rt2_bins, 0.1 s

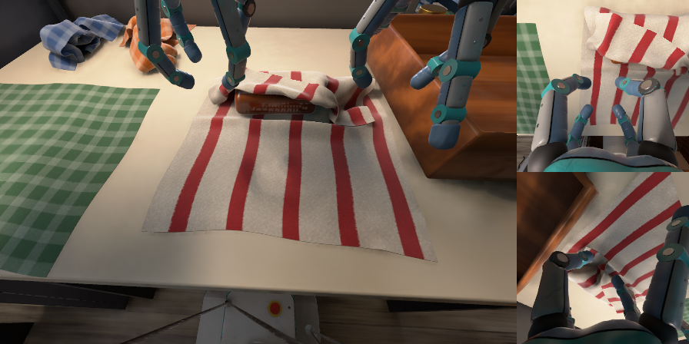R 359 -126 97, 5 -1 -100, 0 100 -1, 41, tips 0 -27 123, 96 0 108, 0 27 123, -92 0 112. L 367 67 101, 13 0 -99, 71 -70 9, 48, tips 0 31 123, 30 0 123, 0 -30 123, -30 0 123. Base. Head 3 54. Camera 149 4 212, 58 3 -81, 5 -100 0

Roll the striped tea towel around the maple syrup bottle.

0 128 128 128 128 128 128 173 128 128 128 128 128 128 128 128 128 128 128 128 122 133 126 129 135 128 155 128 128 128 128 128 128 128 128 128 128 128 128 128 128 128 128 128
